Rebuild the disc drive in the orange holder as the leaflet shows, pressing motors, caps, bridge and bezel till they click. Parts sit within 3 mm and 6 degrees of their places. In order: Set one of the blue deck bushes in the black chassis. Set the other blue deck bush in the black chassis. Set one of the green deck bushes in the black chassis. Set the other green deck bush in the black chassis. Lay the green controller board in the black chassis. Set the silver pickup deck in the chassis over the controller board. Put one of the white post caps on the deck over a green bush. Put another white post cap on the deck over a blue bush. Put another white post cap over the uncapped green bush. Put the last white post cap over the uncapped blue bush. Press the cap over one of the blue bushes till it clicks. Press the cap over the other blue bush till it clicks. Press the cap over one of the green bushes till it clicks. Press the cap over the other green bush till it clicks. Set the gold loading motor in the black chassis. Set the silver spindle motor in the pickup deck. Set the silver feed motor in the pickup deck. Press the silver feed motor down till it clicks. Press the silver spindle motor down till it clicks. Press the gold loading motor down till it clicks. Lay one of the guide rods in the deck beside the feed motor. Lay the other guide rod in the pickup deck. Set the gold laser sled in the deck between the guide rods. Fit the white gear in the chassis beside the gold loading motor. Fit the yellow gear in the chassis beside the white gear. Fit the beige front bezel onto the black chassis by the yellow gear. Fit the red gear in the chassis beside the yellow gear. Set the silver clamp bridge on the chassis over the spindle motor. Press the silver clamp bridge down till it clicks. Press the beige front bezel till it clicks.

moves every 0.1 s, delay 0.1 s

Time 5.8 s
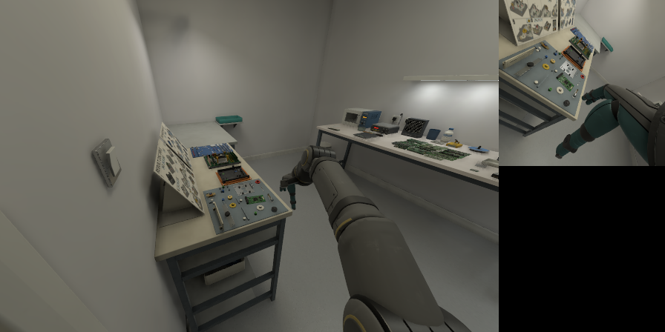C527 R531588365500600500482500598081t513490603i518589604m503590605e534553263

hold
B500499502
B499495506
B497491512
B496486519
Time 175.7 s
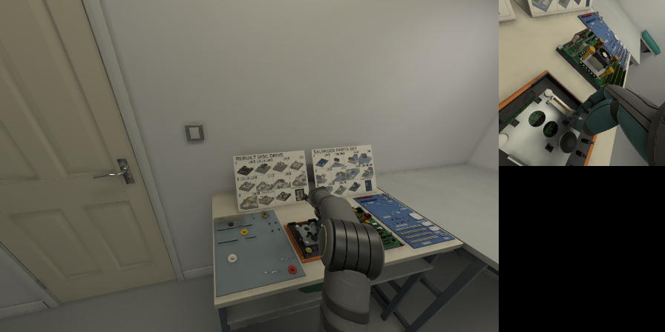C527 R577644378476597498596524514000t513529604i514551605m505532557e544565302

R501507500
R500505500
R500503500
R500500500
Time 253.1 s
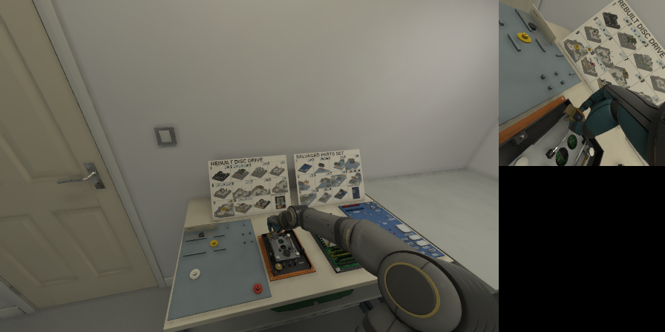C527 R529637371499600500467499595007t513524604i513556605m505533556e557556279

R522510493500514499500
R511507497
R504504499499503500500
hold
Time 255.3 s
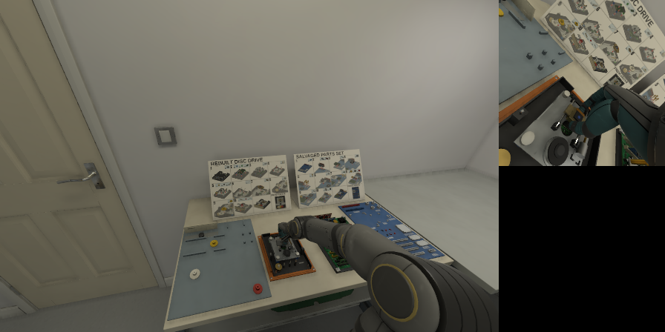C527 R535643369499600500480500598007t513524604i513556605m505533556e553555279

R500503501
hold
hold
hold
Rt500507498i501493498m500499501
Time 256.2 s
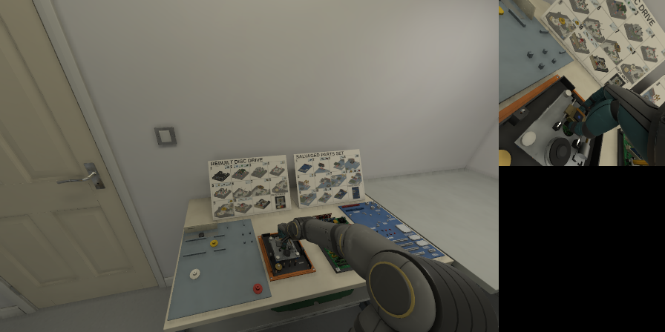C527 R535644369499600500480500598010t513523604i512557605m505532556e553555279

Rt500497500i500502500
Rt500497500i500503500
Rt500496500m500501502
Rm500502504
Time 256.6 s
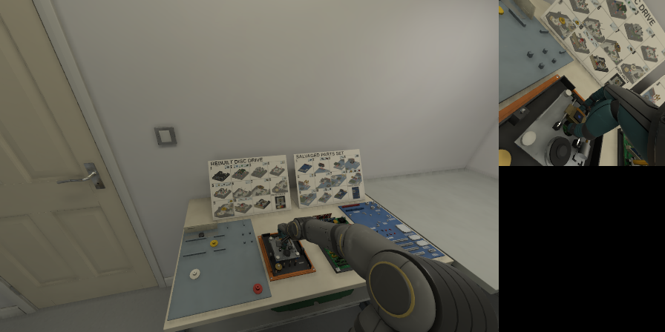C527 R535644369499600500480500598015t513520604i512560605m505533557e553555279

hold
R500499500m500502503
R500498500t500499500m500502502
R500495500m500502502
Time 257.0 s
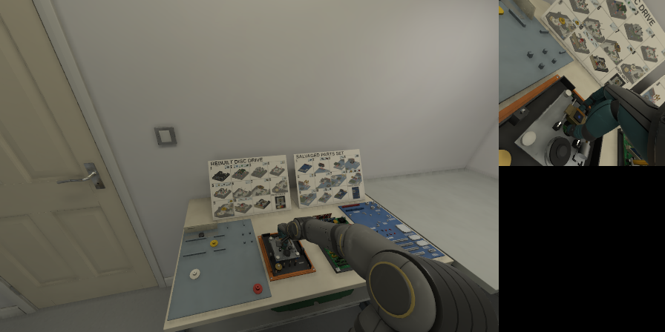C527 R535644369499600500480500598018t512518604i512561605m505535561e553555279

R500490500
R493486498500498500500
R479484494500495500500
R461486488500491500500
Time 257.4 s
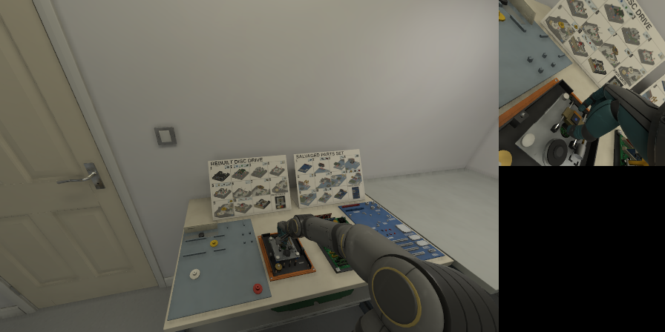C527 R533640369499600500479500598019t512517604i512562605m505536562e553554277

R443491482500486500500
R432497478500480500500
R426499476500476500500
R425500475500474500500
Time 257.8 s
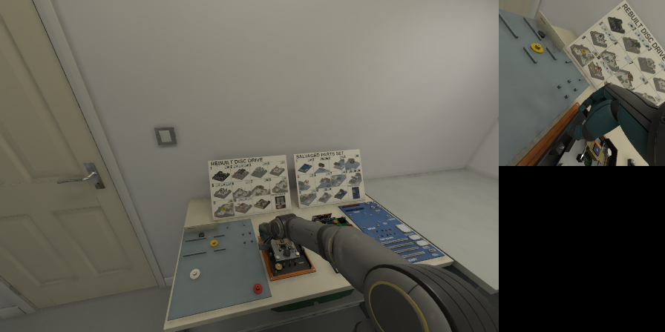C527 R509637361500600500457500590019t512517604i512562605m505536562e549553275

R424500475500473500500
R425500476500472500500
R425500476500473501500
R427500477500475501500
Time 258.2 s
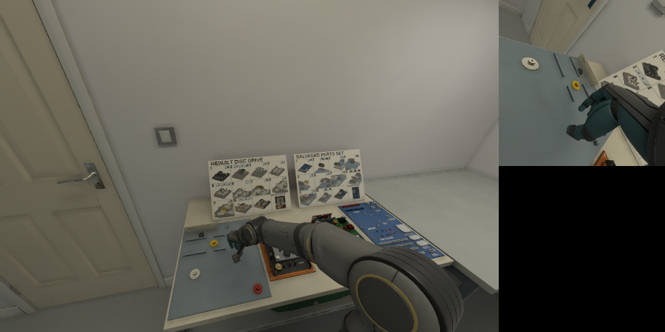C527 R481637352500600500429500570019t512517604i512562605m505536562e546553282

R432500478500479500500
R440501480500483500500
R451503484500488501500
R465504488500492501500
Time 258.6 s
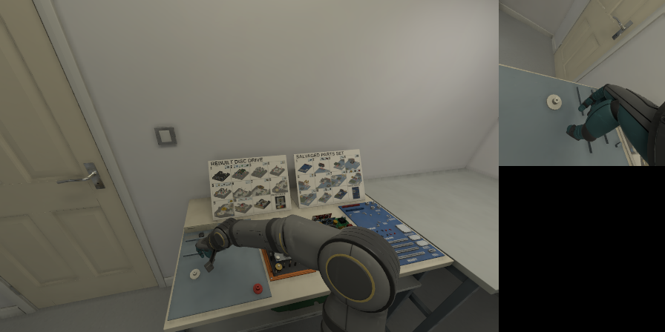C527 R460637345501600500415500553019t512517604i512562605m505536562e540555289

R479505493500495501500
R490504496
R496502499
hold
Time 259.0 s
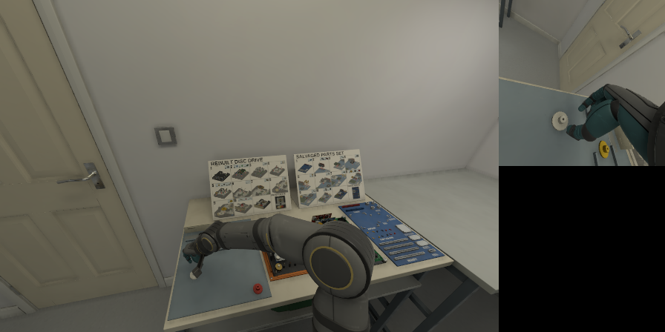C527 R453639342500600500412500548019t512517604i512562605m505536562e536557294

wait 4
R502499500
hold
hold
hold
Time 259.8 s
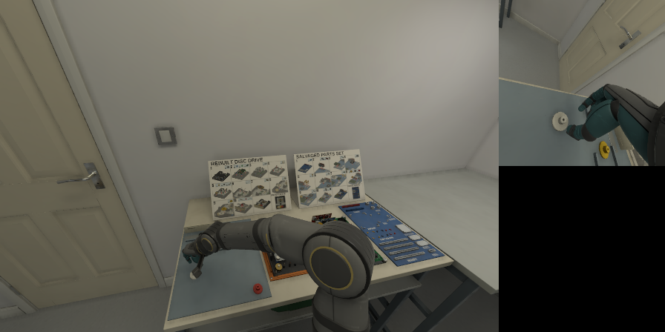C527 R453639342500600500412500548019t512517604i512562605m505536562e536557294

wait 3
R499507499500506500500t500505500i500496500
R498515497500512499500
R498519496500514500500i500496500
R499517496500512500500i500498500
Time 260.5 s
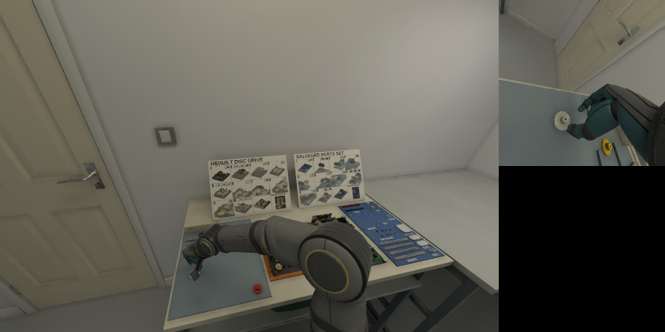C527 R452643341500600500417500556014t513521604i513559605m505536562e530555291

R500513498t501506499i501494499m500500499
R500510499500503500500t500499500i501500500m500500501
Rt500503499i500497499m501500500
Rt499498501i499501501m500500501
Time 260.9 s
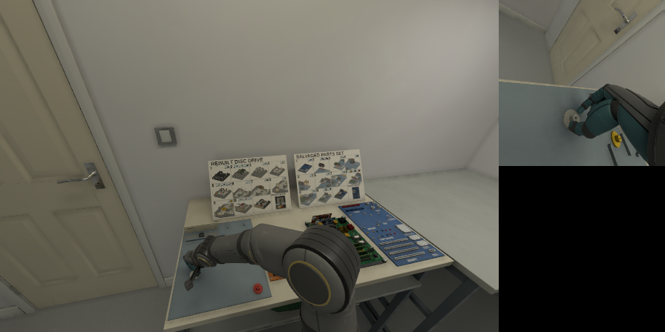C527 R452648341500600500422500563010t513524604i514556605m505536562e526555290

Rt500502500i500498500
Rt501506499i501494499m500500498
Rt500499500i499500500m500501500
Rt500501500i499500500m500500501
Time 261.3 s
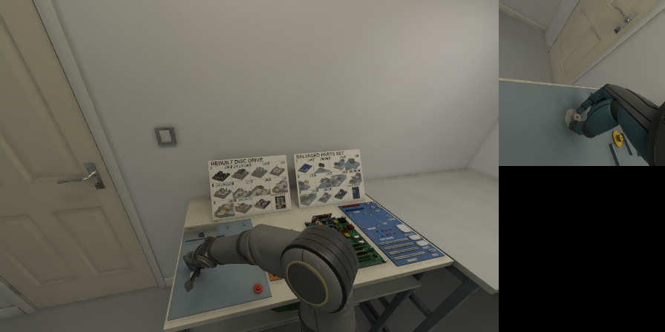C527 R452648341500600500422500563007t513526604i513554605m505537561e526555290

Rt500502501i500498501
hold
Rt500504500i501496500
Ri501494500
Rt499500500i500494500
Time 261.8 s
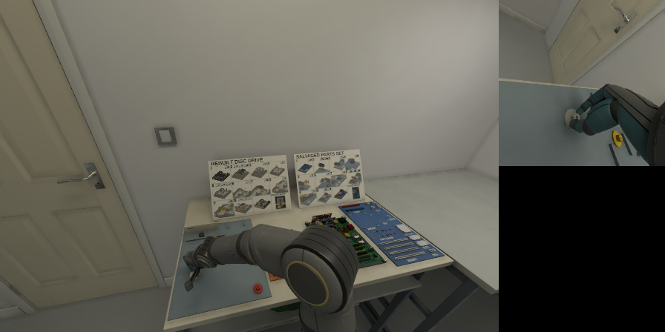C527 R452648341500600500422500563004t513528605i513551606m505536563e526555290

Rt500503499i500497499m500500499
Rt501508498i501494497m500500498
Rt501509497m500500497
Rt501509498i501494498
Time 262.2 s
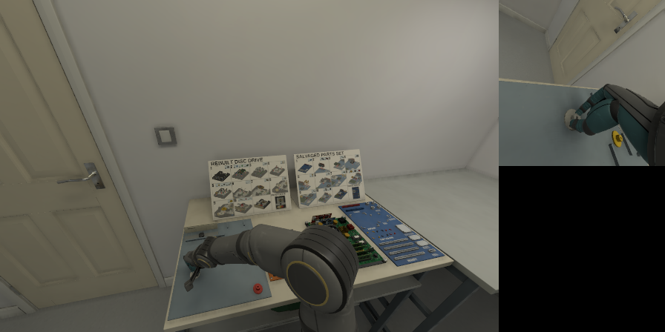C527 R452648341500600500422500563002t513529605i514549605m505536561e526555290

Ri501493498m500500497
hold
Rm500500497
hold
Rm499498499
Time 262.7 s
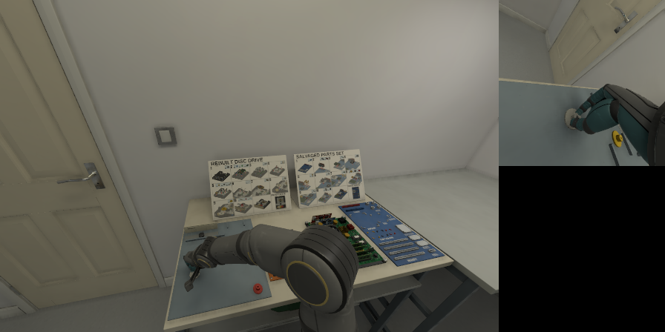C527 R452648341500600500422500563001t513530605i514550605m505537557e526555290

hold
hold
Rm500498499
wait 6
R501498500
R501495500
R502491501500502500500
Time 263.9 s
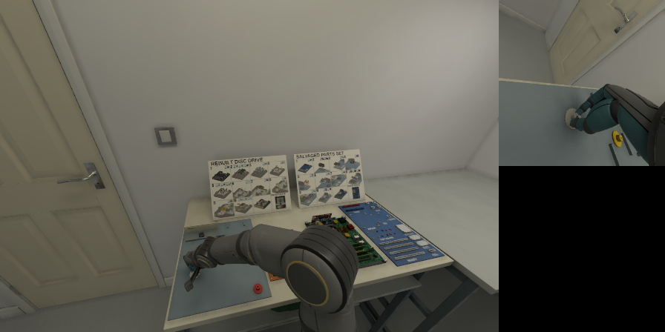C527 R452647341500600500422500563000t513530605i514550605m505533556e527555289

R504485501500504500500
R512476502500510500500
R523470502500516500500
R544473503500527500500
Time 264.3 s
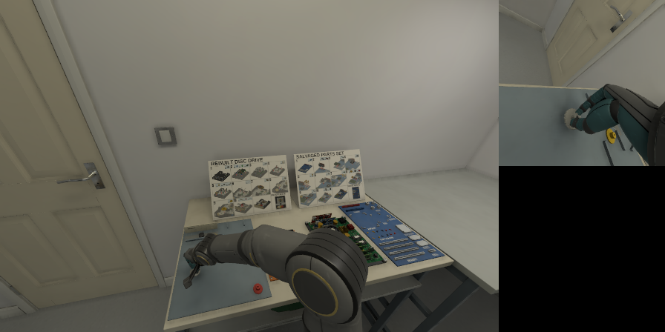C527 R455641341500600500427500569000t513530605i514550605m505533556e528552281

R563482504500537500500
R575491504500546500500e492498436
R578496505501550500500
R578499505501552500500
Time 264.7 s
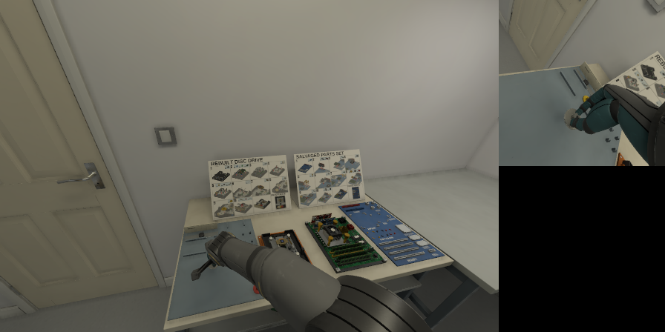C527 R473635342499600500460499592000t513530605i514550605m505533556e528551264

R577500506500552499500
R578500506500552499500
R578500506500551499500
R575501505500545499500
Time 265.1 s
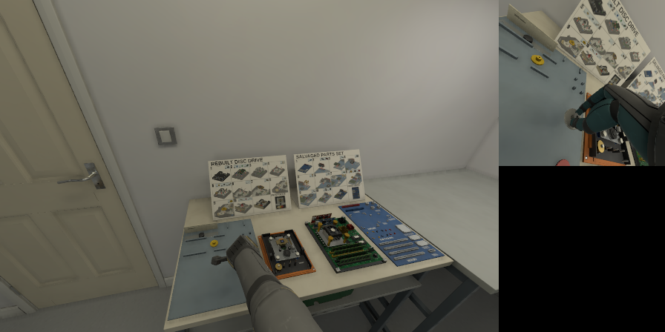C527 R505635345500600501532499595000t513530605i514550605m505533556e518554250

R569502505500538499500
R557506504500528499500
R543509503500520499500
R526510502500511499500
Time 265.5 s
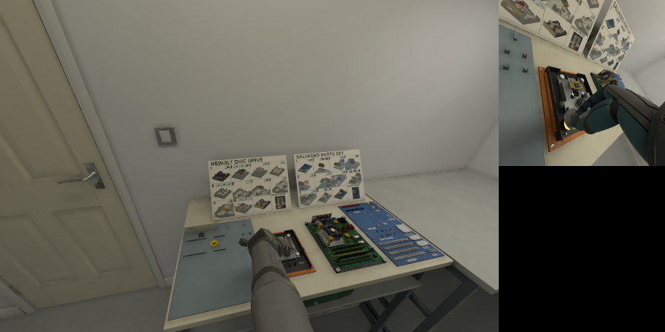C527 R526636346500600501568499574000t513530605i514550605m505533556e514555254

R513508502500506500500
hold
R502502501
hold
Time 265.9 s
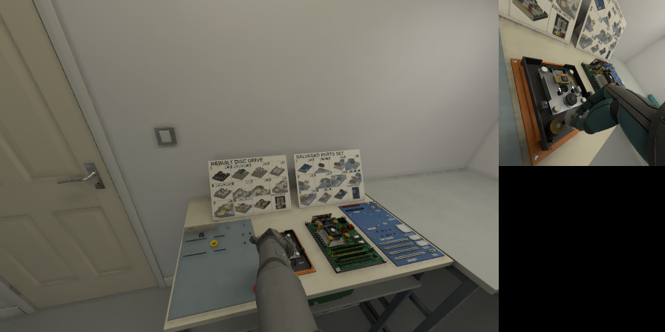C527 R533639346501600501575499566000t513530605i514550605m505533556e513554258

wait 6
R500502500
R500505500
R501507500
R501507501
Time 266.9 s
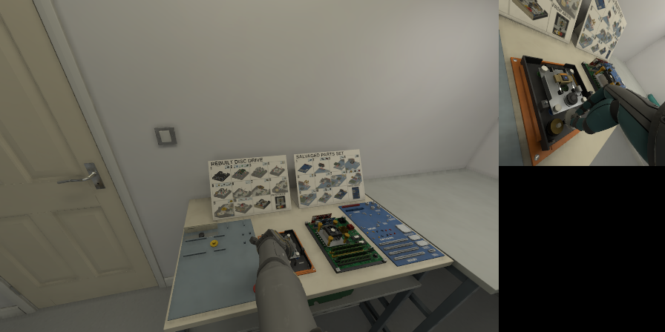C527 R533640346501600501575499566000t513530605i514550605m505533556e513554259

R500506501
R501506501
R501506500
hold
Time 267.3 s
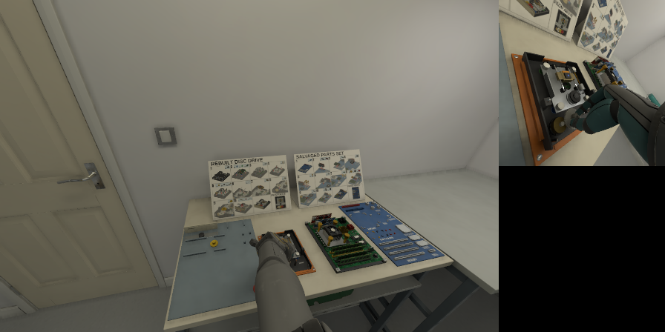C527 R533642346501600501575499566000t513530605i514550605m505533556e513554260

R500502501
R500501501
hold
hold
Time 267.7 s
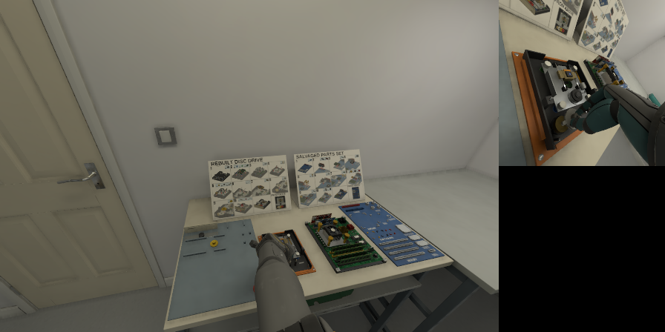C527 R533643346501600501575499566000t513530605i514550605m505533556e513554261

Rt501505499i501495499m500499501
R501499500t500502500i500499500m500500501
R501498500t500499500i500501500m500501500
R500497501t500499500m500501499
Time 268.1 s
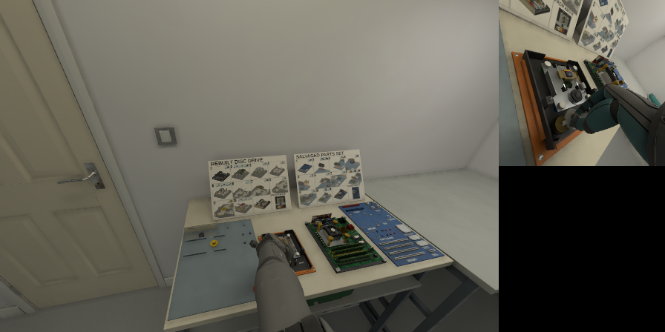C527 R533643346501600501575499566000t513529605i514550606m505533557e513554261

R499493501500497500500t500498500i500502500
R496487502500493500500t500497500i500502500
R487479506500485500500t500494500i499505500m500500501
R475474511500475500500m501500502
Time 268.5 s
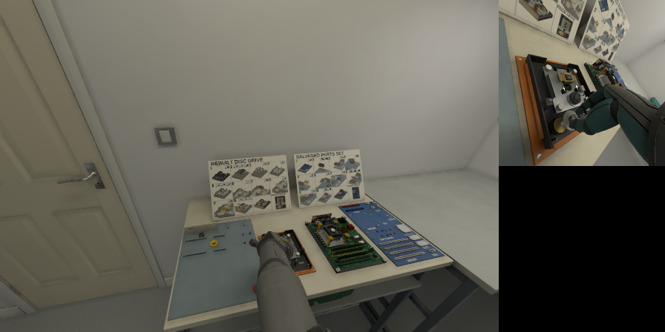C527 R531639347501600501569499572006t513526605i514554606m505534556e514554257

R461479517500462500500t500497499m500502504
R451488521500453500500m500501503
R447496523500448500500
R448499522500446500500m500500502
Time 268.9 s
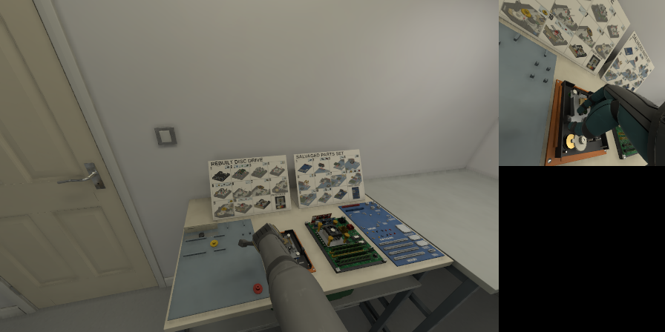C527 R515633354500600501522499598011t513523604i513557606m505535559e524552258

R453501520500448500500
R457501519500451500500m500501501
R458501519500453500500
R456501519500451501500m500501501
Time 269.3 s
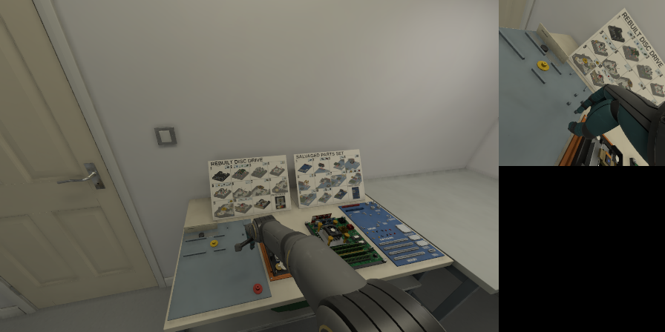C527 R498633360501600500459500591011t513523604i513557606m505535561e532551271

R453500520500448501500
R449499522500446501500m500501501
R447500522500447501500m500501501
R446502522500450501500
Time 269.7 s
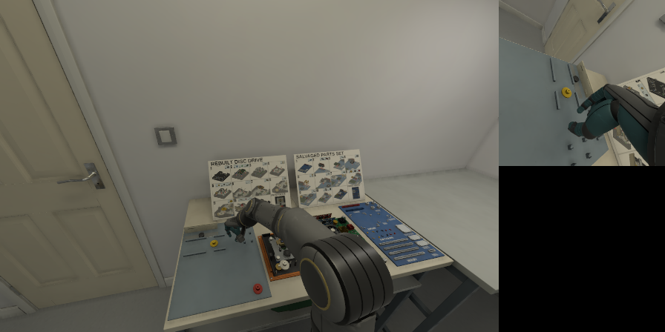C527 R482633367501600500416501554011t513523604i513557606m505536561e531553285

R451506520500458501500
R461513517500467501500
R474515511500478501500
R486513506500488501500
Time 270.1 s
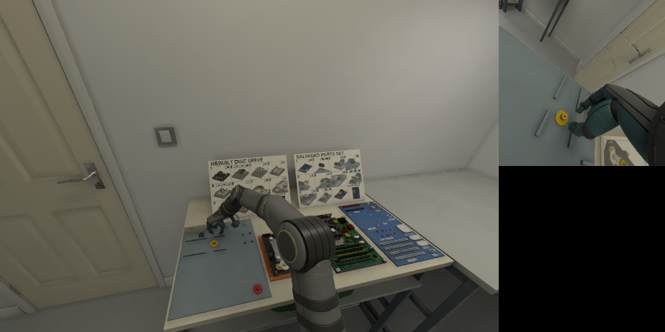C527 R465637374500600500400500503011t513523604i513557606m505536562e527568310

R494508502500495500500
R499503501500498500500
hold
hold
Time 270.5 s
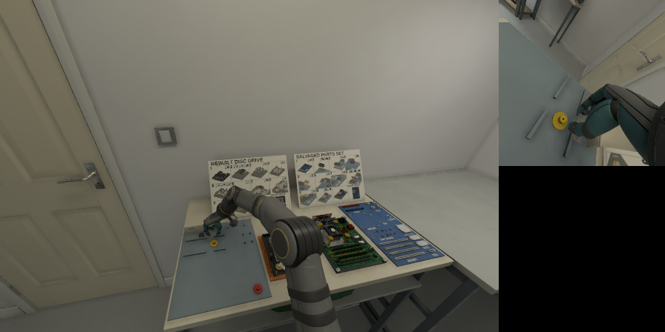C527 R463639374500600500400500498011t513523604i513557606m505536562e526571312

hold
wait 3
R500507498
R500515495
R500519494
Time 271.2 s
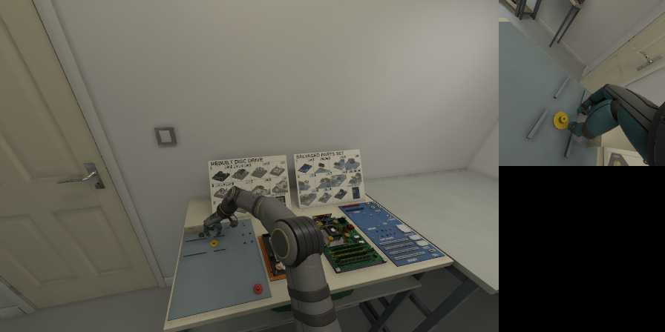C527 R463642374500600500400500498011t513523604i513557606m505536562e526571312

R501518495
R501514498
R501510499
R500505500
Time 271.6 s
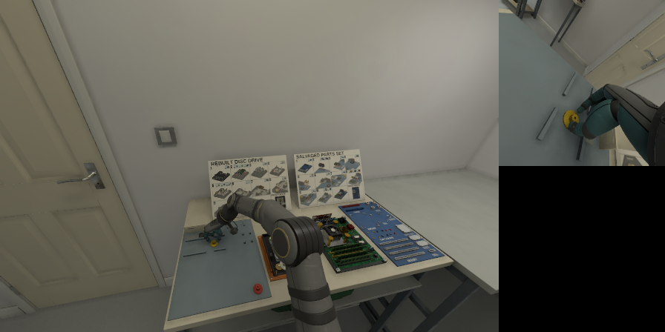C527 R463647372500600500400500498011t513523604i513557606m505536562e526572313

hold
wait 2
Rt500504500i500493499
hold
hold
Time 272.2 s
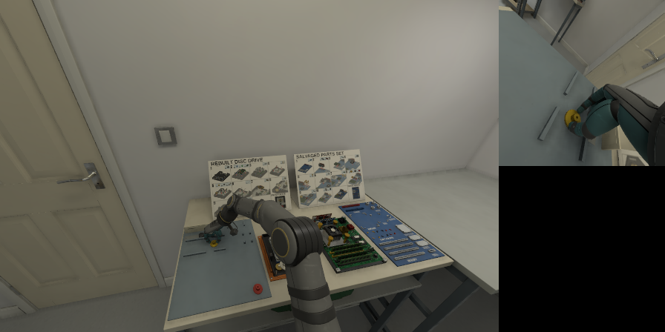C527 R463648372500600500400500498008t513524604i513554605m505536562e526572313

Rt500503500i501496500
Rt500503500i501496500
Rt500503500
R501500500t500501499i500498499
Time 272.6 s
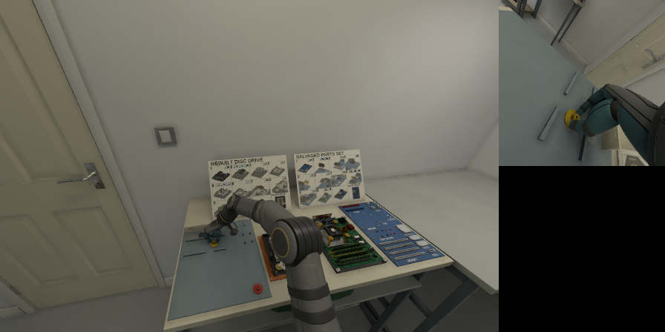C527 R463648372500600500400500498003t513527604i514549606m505536562e526572313

Rt500505498i500494498m500500498
Rt500506498m500500497
hold
Ri501496499m500500497
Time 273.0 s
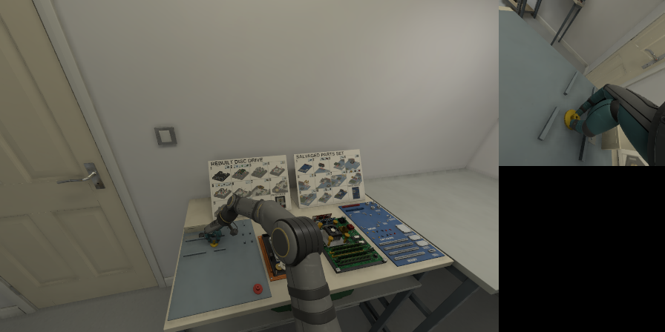C527 R463648372500600500400500498002t513528604i513548605m505536560e526572313

Rt500503499i500498499
Rm500500498
hold
Rm499498499
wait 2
Rm500498499
hold
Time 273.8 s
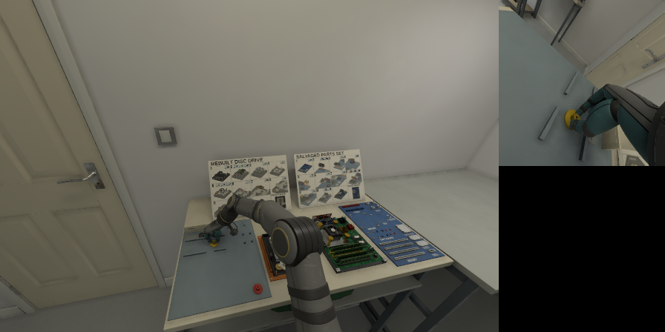C527 R463648372500600500400500498002t513527604i513549605m504534557e526572313

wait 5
R501498500
R501495500
R501490500500501500500
R503485499500502500500
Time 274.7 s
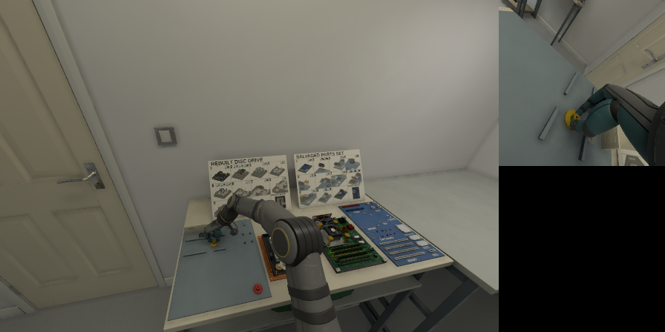C527 R463647372500600500400500498001t513527604i513549605m505533556e526572313

R510476497500504500500
R521469494500507500500
R540470487500511501500
R558477481500515501500
